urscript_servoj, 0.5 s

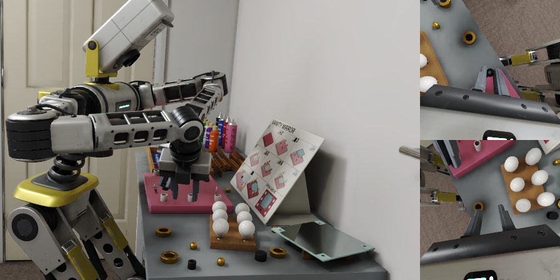R joints 85 74 -81 114 -65 79 -58, 371 -236 120, -6 48 -88, 99 11 0, 36. L joints 105 14 -105 113 -69 47 -23, 284 -96 96, -19 -44 -88, -92 40 0, 16. Torso joints 312. Base. Camera 573 -1149 430, -16 97 -18, 98 18 8
servoj([1.4872, 1.2967, -1.4127, 1.9935, -1.1385, 1.3793, -1.0141]) # right
rq_move(171) # right
servoj([1.8380, 0.2368, -1.8403, 1.9790, -1.2122, 0.8133, -0.3978]) # left
rq_move(218) # left
set_torso([0.312])
set_base([0.000, 0.000, 0.0000])

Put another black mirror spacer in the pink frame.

servoj([1.4890, 1.2970, -1.4116, 1.9930, -1.1372, 1.3821, -1.0135]) # right
servoj([1.8561, 0.6151, -1.8812, 2.2311, -1.2125, 0.8752, -0.5369]) # left
rq_move(232) # left
set_torso([0.311])
set_base([0.000, 0.000, 0.0001])
